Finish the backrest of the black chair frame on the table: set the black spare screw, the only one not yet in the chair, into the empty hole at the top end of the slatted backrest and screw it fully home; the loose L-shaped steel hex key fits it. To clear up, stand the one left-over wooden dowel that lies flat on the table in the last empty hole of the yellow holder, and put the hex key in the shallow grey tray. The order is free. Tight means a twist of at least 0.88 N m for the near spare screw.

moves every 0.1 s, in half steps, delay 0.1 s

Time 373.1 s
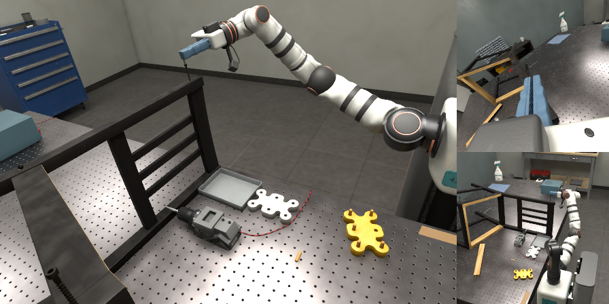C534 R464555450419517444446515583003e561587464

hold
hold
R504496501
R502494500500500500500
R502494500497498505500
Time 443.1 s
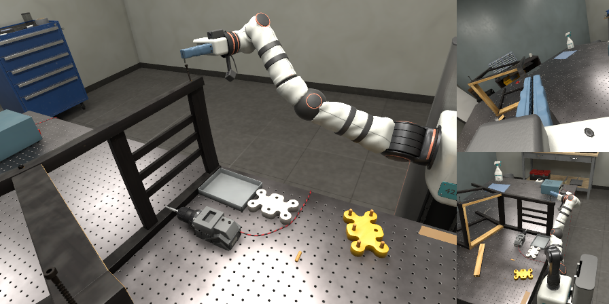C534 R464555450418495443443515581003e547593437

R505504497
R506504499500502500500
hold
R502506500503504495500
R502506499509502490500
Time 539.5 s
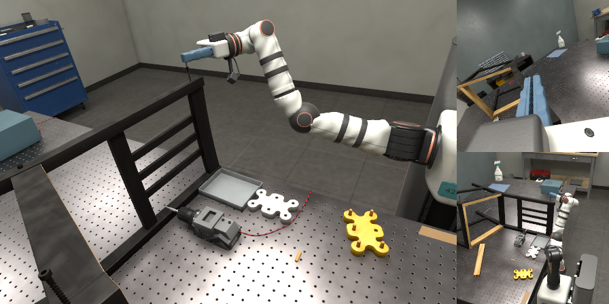C534 R464557449413501450451515586003e544603439

R500504498506510493500
R500504498504508493500
R502504499503504495500
hold
hold
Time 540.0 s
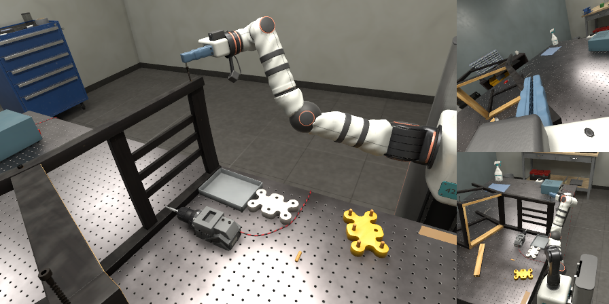C534 R464557449411506456457514589003e544601435

R505504497500494500500
R505504497497486503500
R504504499495484503500
R505504497498484501500
R505504497500490500500
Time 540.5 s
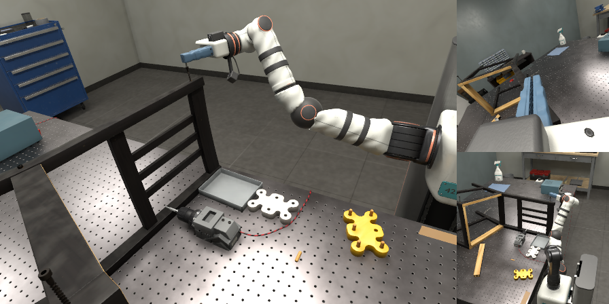C534 R464557449416502446447515583003e546596436

hold
hold
R505504495
R505506495503498497500
R503508495503498495500
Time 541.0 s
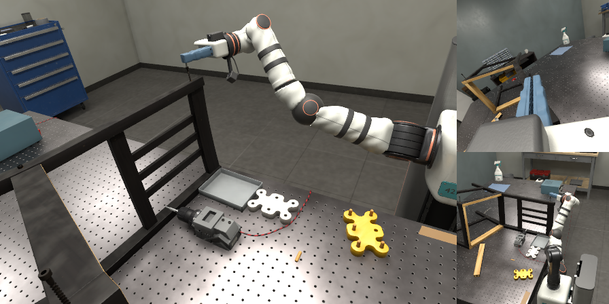C534 R464557449417502445446514583003e546595436

R503510495504500493500
hold
hold
hold
R501508496506506491500
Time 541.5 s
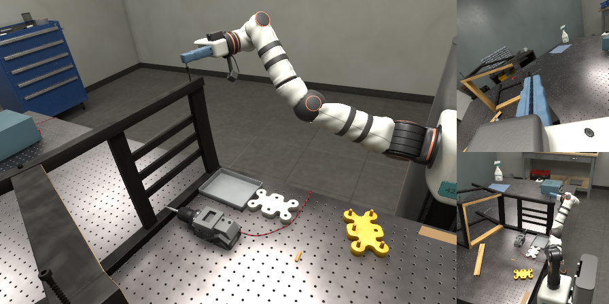C534 R464557449416504445446515583003e547593436

R501506496509516488500
R499506496509522488500
R499506498507526487500
R498506501507542487500
R498506501507558489500
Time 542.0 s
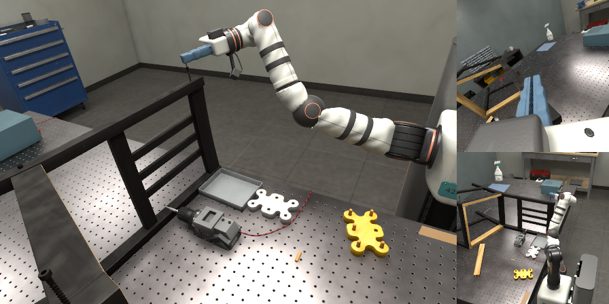C534 R463557449408515463465514593003e545595431

R498506501508568492500
R497506503510576492500
R497506503508582492500
R499508506508584492500
R501506504510576492500
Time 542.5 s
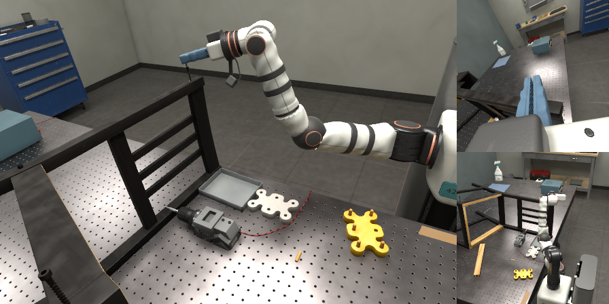C534 R463558451407523528530507595003e542603417

R501506504508568492500
R501506502508560494500
R502504500507540497500
R500504498
R500504498500496502500
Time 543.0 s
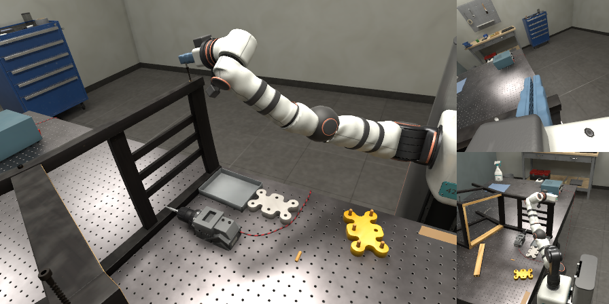C534 R463558451432524569571499570003e546592409

R501504496500484502500
R501504496500480502500
R501504496500480502500
R501504496500488502500
hold
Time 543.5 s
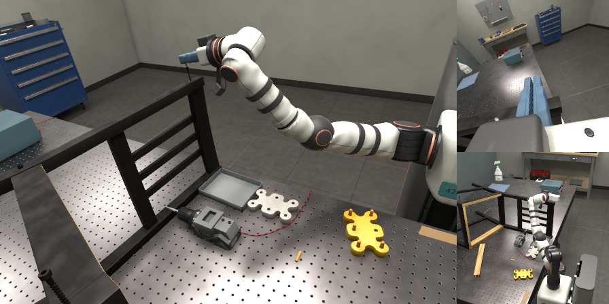C534 R463558451422523558560501580003e544599409

hold
R501504496499492498500
R501504496496482499500
hold
hold
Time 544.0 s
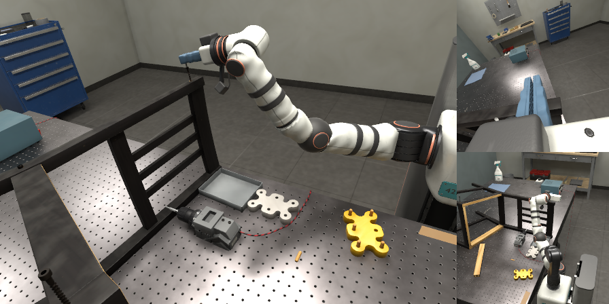C534 R463558451417523551553503585003e543600410

R501504496500498498500
hold
hold
R501504496498490500500
R501504496496482499500
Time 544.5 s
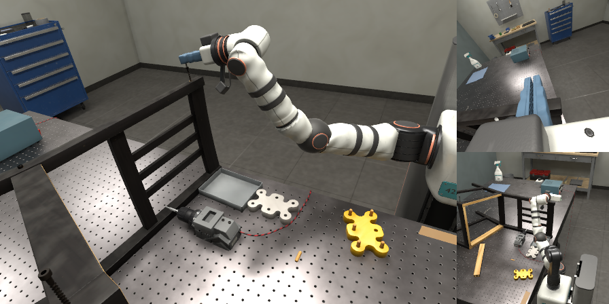C534 R463558451415522548550503587003e543601411

R501504496498488500500
hold
hold
R501502496498490500500
R501502494496484499500
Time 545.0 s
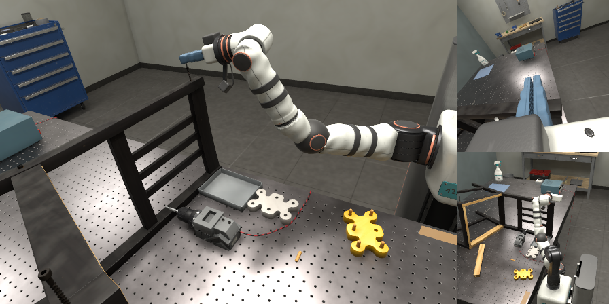C534 R463558451412522541543504590003e542602412

R501502496498488500500
hold
hold
R501502496498492500500
R501502494498484500500
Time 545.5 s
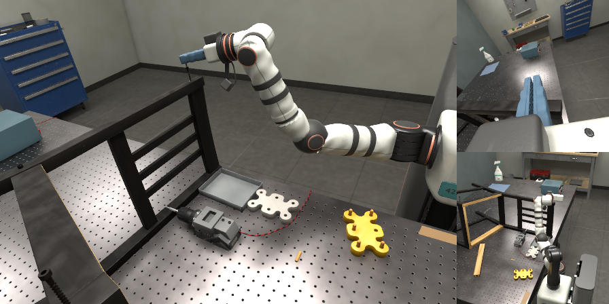C534 R463558451409522535537505593003e542603414

hold
hold
hold
R501502496498490500500
R501502494498482500500
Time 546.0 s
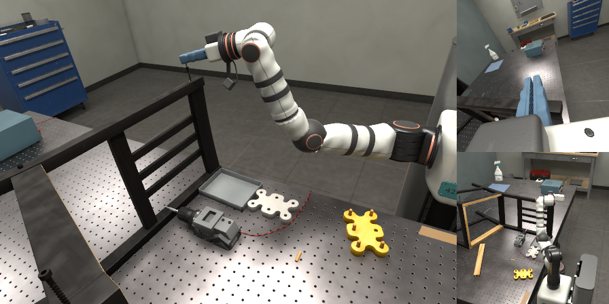C534 R463558450407522529531506595003e542603415

R501502496498486500500
hold
hold
R501504494498490500500
R501502494498484500500
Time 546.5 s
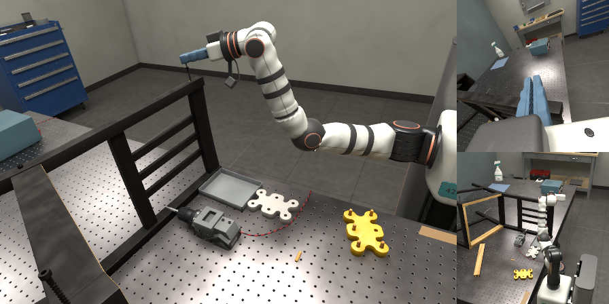C534 R463558450405521522524507597003e541604418

R501502496498488500500
hold
hold
R501502496500496498500
hold
hold
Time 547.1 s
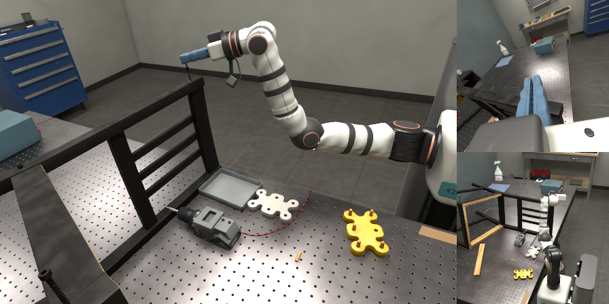C534 R463558450404521518520508598003e541604419

hold
hold
R503504497500510498500
R505502497503524497500
R503502497503528495500
R503502497501524494500
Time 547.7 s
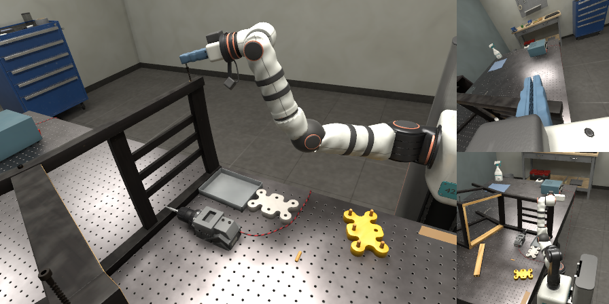C534 R463558451408522532534505594003e542603415

R503496497
R503490497498494500500
R501488496495466503500
R501492494492438506500
R501496494491420510500
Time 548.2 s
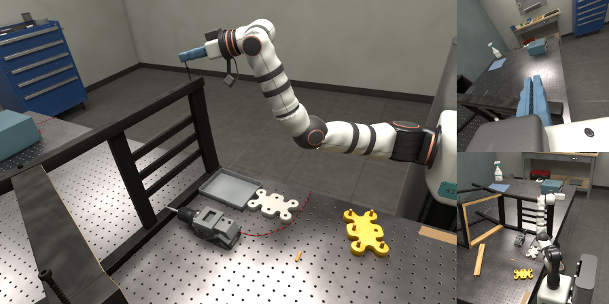C534 R463556450403522514516508598003e542601418

R503496495491412514500
R509494498488426516500
R511494498488448518500
R507496496490462518500
R505498497488466516500
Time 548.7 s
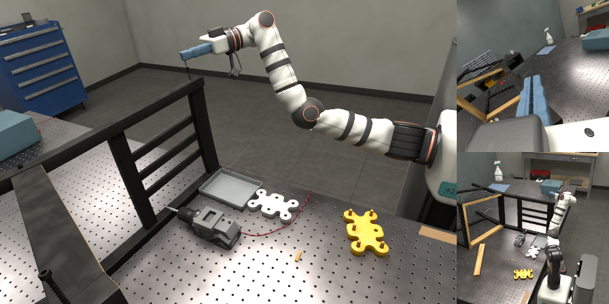C534 R463555449411506454456514588003e545596433

R504500501488466516500
R506500501491474512500
R507502497
R506504493500502502500
R504504493
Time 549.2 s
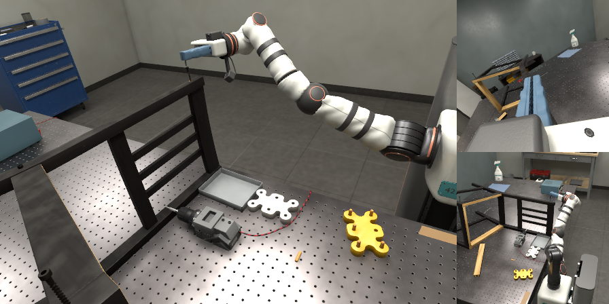C534 R464556450420495440440515579003e547593438

hold
hold
hold
hold
R501504496500502498500
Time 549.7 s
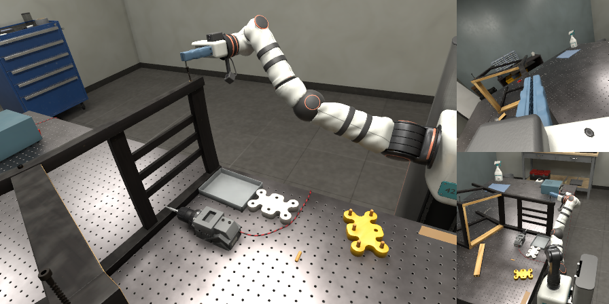C534 R464556449420495440440515579003e547594438

R503506497500504498500
R505504497502506500500
R505504497502506500500
R504504499502504499500
R504504499503504495500
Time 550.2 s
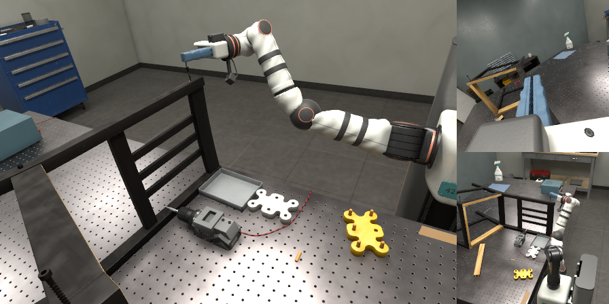C534 R464556449417495444444515581003e545601439

R503504497504504493500
R503504497506504493500
R503502497
hold
hold
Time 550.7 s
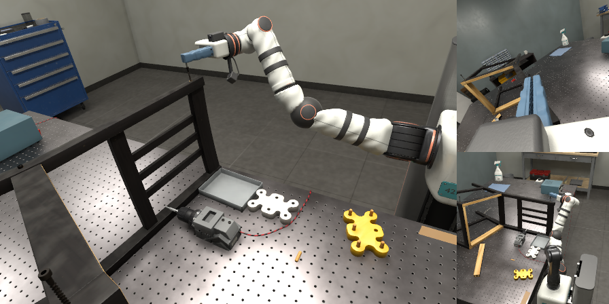C534 R464557449416501446447515583003e545598437

R500504498503500495500
R499506496507502489500
R499506496507504487500
R499506496507506487500
R499506498509516488500
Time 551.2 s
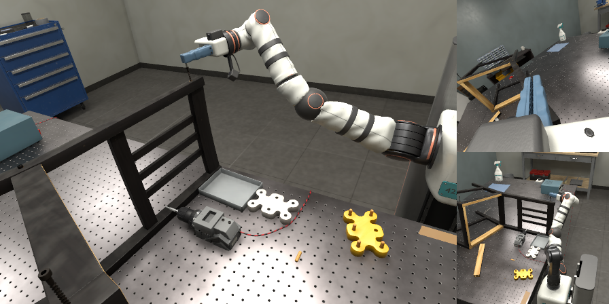C534 R464557449415508448449515585003e547591435

R499506498509530490500
R498506500507544489500
R498506500508554492500
R500506502508562492500
R497506503508574492500
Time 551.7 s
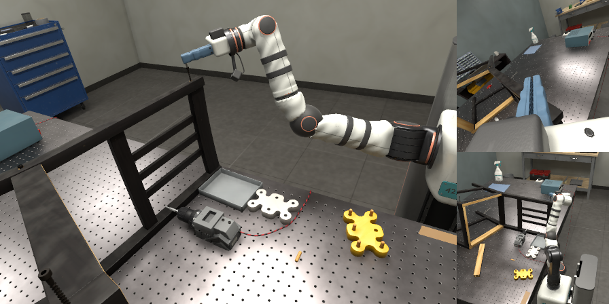C534 R463558450402519489491511599003e542602426

R499506504508582492500
R499508504510584490500
R501508504510580490500
R501506502508568494500
R501506502506556493500
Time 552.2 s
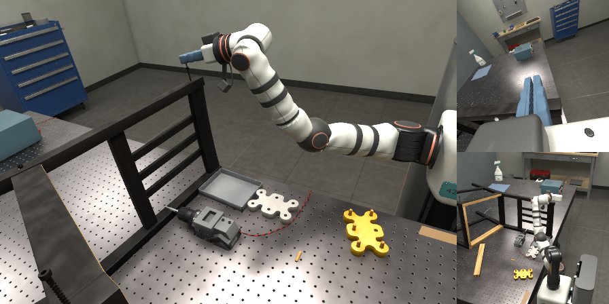C534 R463558451420524555557502582003e544598409

R501506502506550493500
R502504499505532497500
hold
R500506498500490502500
R501506496497472503500
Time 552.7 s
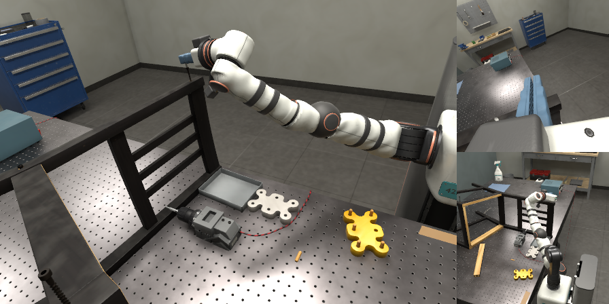C534 R463558451432524569571499570003e546592409

R501504496497466503500
R501504496498468501500
R501504496498472501500
R501504496498478501500
R501504496498486500500
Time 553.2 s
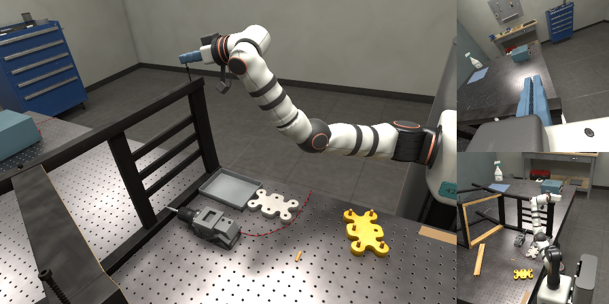C534 R463558451414522547548503587003e543602411

hold
hold
R503496497499498498500
R501490496498490500500
R501490496493458504500
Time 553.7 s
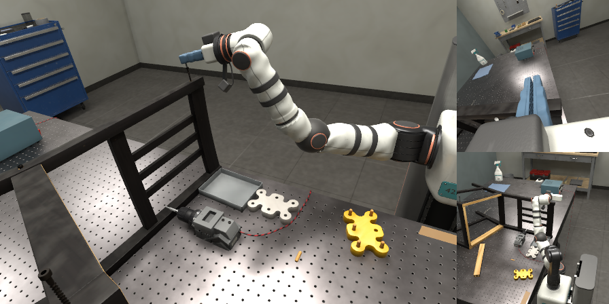C534 R463557451412523542544504590003e543600411

R499492494490424508500
R501494494491410512500
R505496495489408514500
R509494496490424516500
R511494496490448518500
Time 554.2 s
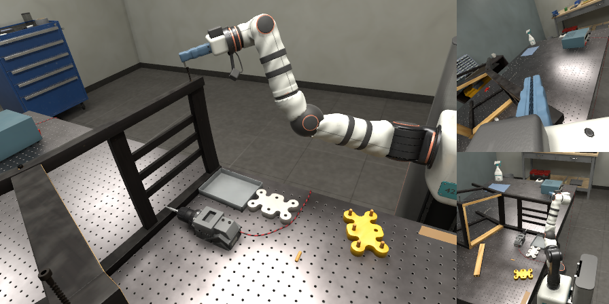C534 R463556450406514468470513594003e544597429

R507496496488464518500
R504498499488466516500
R503500503488466516500
R506500499491474512500
R505504497
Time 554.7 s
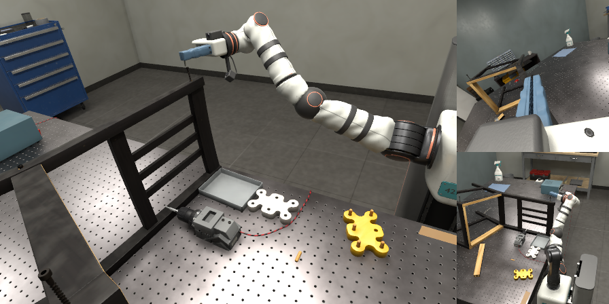C534 R464556450421496439440515578003e549590439

R505504495500502500500
hold
R503502495
hold
hold
